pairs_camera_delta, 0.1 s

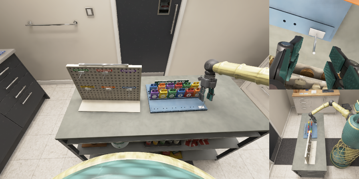R 511 59 874, 3 93 36, 100 -5 4, 50. Base. Camera 792, 0 -69 -73

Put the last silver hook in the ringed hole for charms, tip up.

position x=+0 y=+5 z=+5 rotation rx=+0.3 ry=+0.0 rz=+0.0 | base forward=+0 left=+0 turn_left=+0.0
